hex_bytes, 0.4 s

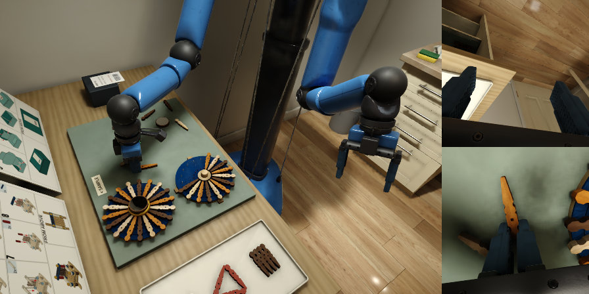R -211 661 538, 0 100 0, 29 0 -96, 11. L 380 492 399, 5 91 -40, 78 -29 -55, 94. Base. Camera 693, 6 72 70, 100 -8 0

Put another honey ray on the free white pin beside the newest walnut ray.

815806784800800800FF8800800800800800800000800800800
